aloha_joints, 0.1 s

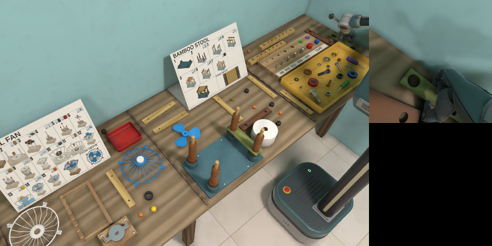R joints 74 67 -104 68 55 -67 110, 496 -600 2, 0 0 -100, -3 -100 0, 26, tips 16 18 107, 16 74 108, 6 44 67, -9 40 59, -20 39 54. Torso joints 704. Base. Camera -111 1112 1181, 48 -38 -80, -62 -79 0
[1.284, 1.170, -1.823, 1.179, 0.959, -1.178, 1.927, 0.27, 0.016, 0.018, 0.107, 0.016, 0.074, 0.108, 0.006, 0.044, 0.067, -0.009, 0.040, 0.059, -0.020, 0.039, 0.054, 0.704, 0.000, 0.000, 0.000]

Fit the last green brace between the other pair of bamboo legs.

[1.326, 1.208, -1.802, 1.242, 0.949, -1.240, 1.911, 0.11, 0.017, 0.025, 0.105, 0.017, 0.067, 0.106, 0.006, 0.044, 0.067, -0.010, 0.040, 0.059, -0.020, 0.039, 0.055, 0.704, 0.000, 0.000, 0.000]
